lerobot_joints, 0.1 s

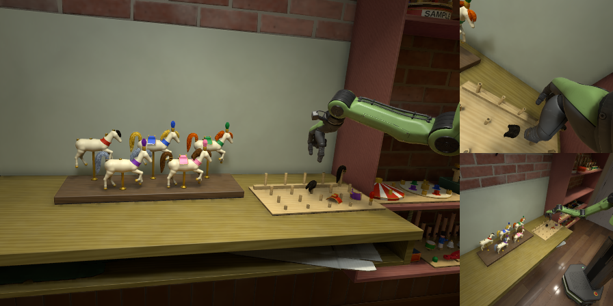R joints 18 33 86 -79 49, 541 -469 148, 0 -7 -100, 60 -80 6, 37, tips 15 11 124, 15 82 126, 6 43 74, -10 40 66. Torso joints 811. Base. Camera 318 644 412, 43 -87 -25, -89 -46 7
{"j1.pos": 17.6, "j2.pos": 32.8, "j3.pos": 86.0, "j4.pos": -79.3, "j5.pos": 49.1, "grip.pos": 39, "thumb_x.pos": 15.1, "thumb_y.pos": 10.6, "thumb_z.pos": 124.4, "index_x.pos": 15.3, "index_y.pos": 82.4, "index_z.pos": 125.7, "middle_x.pos": 6.4, "middle_y.pos": 43.2, "middle_z.pos": 74.3, "ring_x.pos": -10.3, "ring_y.pos": 40.3, "ring_z.pos": 66.1, "t1.pos": 811.1, "forward.pos": 0.0, "left.pos": 0.0, "turn_left.pos": 0.0}

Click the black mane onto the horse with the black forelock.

{"j1.pos": 14.3, "j2.pos": 31.6, "j3.pos": 82.8, "j4.pos": -70.7, "j5.pos": 48.6, "grip.pos": 38, "thumb_x.pos": 14.9, "thumb_y.pos": 11.2, "thumb_z.pos": 124.2, "index_x.pos": 15.5, "index_y.pos": 82.9, "index_z.pos": 125.5, "middle_x.pos": 6.4, "middle_y.pos": 43.2, "middle_z.pos": 74.4, "ring_x.pos": -10.3, "ring_y.pos": 40.3, "ring_z.pos": 66.2, "t1.pos": 811.2, "forward.pos": 0.0, "left.pos": 0.0, "turn_left.pos": 0.0}
